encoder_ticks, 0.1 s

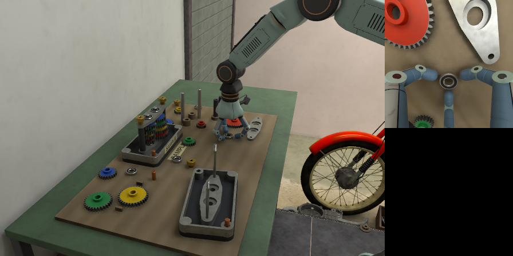R joints 2 59 73 -3 41 -137, 598 -33 775, 2 -4 -100, -74 67 -4, 45, tips 0 -31 132, 26 15 133, -26 15 132. Torso joints 292. Base. Camera 78 907 1353, 52 -72 -45, -81 -58 -1
2071,2718,2875,2011,2511,486,45,0,-31,132,26,15,133,-26,15,132,292,0,0,2048

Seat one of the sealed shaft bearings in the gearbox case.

2071,2717,2876,2012,2511,486,37,0,-28,132,22,12,133,-22,13,132,292,0,0,2048
